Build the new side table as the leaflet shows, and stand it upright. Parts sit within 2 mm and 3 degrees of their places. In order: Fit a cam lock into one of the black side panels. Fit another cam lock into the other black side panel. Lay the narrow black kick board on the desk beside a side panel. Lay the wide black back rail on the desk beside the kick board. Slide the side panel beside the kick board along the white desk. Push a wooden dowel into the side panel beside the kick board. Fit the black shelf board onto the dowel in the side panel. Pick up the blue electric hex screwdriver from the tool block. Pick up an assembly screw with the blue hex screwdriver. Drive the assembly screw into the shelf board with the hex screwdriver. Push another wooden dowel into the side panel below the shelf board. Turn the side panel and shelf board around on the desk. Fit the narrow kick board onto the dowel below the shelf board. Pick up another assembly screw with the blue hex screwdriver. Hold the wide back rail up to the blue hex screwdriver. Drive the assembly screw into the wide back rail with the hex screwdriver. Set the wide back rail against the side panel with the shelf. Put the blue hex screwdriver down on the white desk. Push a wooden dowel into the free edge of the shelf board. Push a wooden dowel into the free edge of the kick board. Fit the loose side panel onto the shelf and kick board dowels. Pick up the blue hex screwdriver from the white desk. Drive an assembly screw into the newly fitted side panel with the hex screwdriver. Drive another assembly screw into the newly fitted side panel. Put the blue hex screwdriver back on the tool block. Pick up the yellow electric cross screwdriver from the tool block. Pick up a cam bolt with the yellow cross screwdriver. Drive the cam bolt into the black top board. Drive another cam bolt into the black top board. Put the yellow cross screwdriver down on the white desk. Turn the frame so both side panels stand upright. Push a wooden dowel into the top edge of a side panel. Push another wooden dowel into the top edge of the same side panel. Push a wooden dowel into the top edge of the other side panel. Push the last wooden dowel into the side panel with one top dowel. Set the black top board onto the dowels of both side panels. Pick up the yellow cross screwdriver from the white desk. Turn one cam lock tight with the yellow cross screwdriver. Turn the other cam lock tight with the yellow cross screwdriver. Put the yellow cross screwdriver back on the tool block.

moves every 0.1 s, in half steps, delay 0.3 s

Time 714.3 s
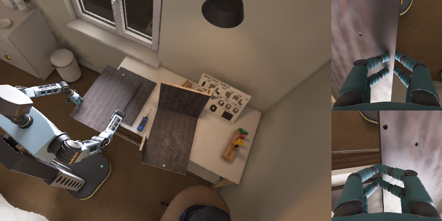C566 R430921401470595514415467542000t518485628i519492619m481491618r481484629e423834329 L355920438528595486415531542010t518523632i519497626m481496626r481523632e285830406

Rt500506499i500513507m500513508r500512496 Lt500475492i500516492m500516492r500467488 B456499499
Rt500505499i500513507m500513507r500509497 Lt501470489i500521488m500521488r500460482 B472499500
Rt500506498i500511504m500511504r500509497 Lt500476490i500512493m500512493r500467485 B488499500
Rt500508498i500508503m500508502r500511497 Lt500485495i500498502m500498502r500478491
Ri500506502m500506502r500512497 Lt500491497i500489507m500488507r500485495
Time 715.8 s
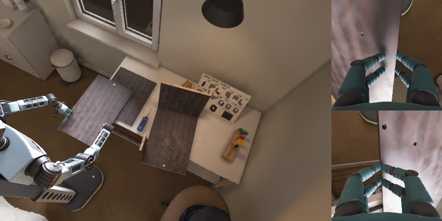C566 R413921376471595514415468542000t518483631i519498624m481497623r481482631e406834304 L339920413529595486415532542018t518525632i519491629m481490629r481525632e269831382

Rt500508498i500506502m500506501r500510497 Lt500487496i500496502m500497502r500483494 B500501499
Rt500509498m500504501 Lt500491497i500491504m500492504r500487496 B500509491
Rt500513497i500497499m500497499r500518495 Lt500492498i500490505m500490505r500490497 B500523478
Rt500519494i500488495m500488495r500526491 Lt500493499i500491504m500490505r500490498 B501538464
Rt500526491i500479489m500479489r500536485 Li500493503m500493503r500490498 B502547455
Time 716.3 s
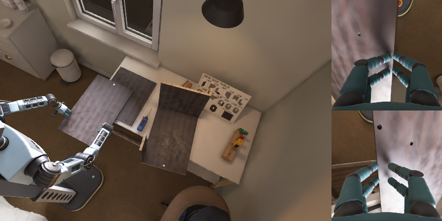C566 R412920377471595514415468542019t518476632i519510629m481510629r481475632e406834304 L338921413529595486415532542002t518520631i519502624m481501624r481520631e269831381

Rt500524491r500534485 Lt500489498i500498501m500498501r500486497 B502550453
Rt500516494i500496498m500496498r500525490 Lt500488497 B501546457
Rt500509497i500507504m500508505r500516494 Lt500485496i500504498m500504498r500481495 B501536466
Rt500506498i500511506m500512507r500512496 Lt500484496i500505498m500505498r500480494 B501521480
Rt500504499i500513506m500513507r500508498 Li500505498m500505498r500480494
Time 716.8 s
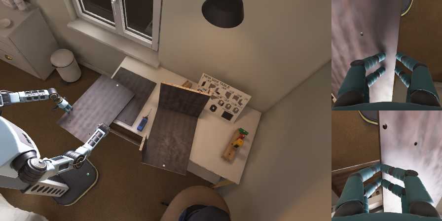C566 R406920377473595518422468553000t518484630i519495621m481494621r481484630e392834307 L338920424526595482421532553019t518526633i519490629m481490629r481526633e265830400

Rt500504499i500511504m500511505r500508498 Lt500484496r500479494
Rt500505499i500508503m500508503r500508498 Lr500481494
Ri500506502m500506502r500509498 Lt500486496i500499500m500499500r500483495
Rm500503501 Lt500489497i500496501m500496501r500486496
Rt500511497i500497499m500497499r500515496 Lt500490498i500494502m500494502r500488497
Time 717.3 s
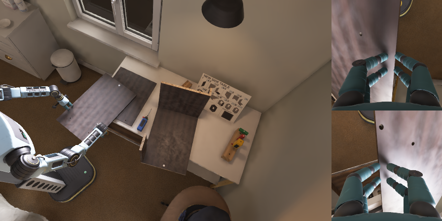C566 R404920379474594520425467557014t518478631i519509628m481508629r481478632e384834309 L338920428525595481424531557012t519523632i519496627m481495627r481524632e264831410

Rt500515496i500491497m500492497r500521494 Lt500491498r500489498
Rt500519494i500487494m500487494r500527490 Lt500489498i500499501m500499501r500487497
Ri500490496m500491496r500525491 Lt500487496i500503499m500503499r500483495
Rt500513496i500499499m500498499r500519493 Lt500484496i500506498m500506498r500480494
Rt500509498i500505503m500505503r500514496 Lt500485496r500481494
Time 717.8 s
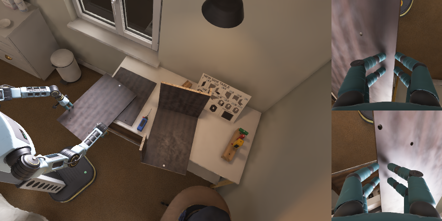C566 R404920378474595519424468557014t518477632i519507628m481507628r481477632e384834309 L339920428526595481424532557017t519524632i519491629m481490629r481524632e264831410

Rt500507499i500508504m500508504r500511497 Lt500486496i500502499m500502499r500482495
Rt500507498i500508503m500508503r500510497 Lt500488497i500499501m500498501r500485496
R488498507t500505499i500502501m500502501r500506499 L512498490t500494499i500499501m500499501r500492499
R494498502t500502500i500495498m500495498r500502500 L506498495t500501500i500499500m500500501r500501500
R502498496t500501499i500497498m500497498r500501499 L499498498t500502500i500498500m500498500r500502500
